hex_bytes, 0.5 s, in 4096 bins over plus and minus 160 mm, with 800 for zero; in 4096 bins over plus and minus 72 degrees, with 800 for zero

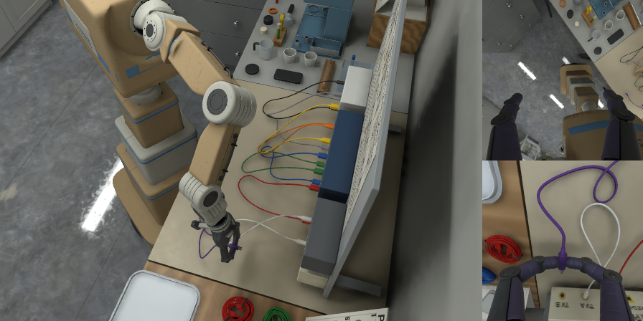R -48 1097 460, 22 97 -6, 26 0 97, 6, tips 0 -12 129, 0 10 130. L -207 621 1438, 0 100 0, 57 0 -82, 126, tips 0 75 146, 0 -74 147. Base. Camera 1177, -2 82 57, 100 3 0

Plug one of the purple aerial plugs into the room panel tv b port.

2D684BA8B8097A8839FFF8008257E78007CD7CD800800800800800800000800800800800800800800800800
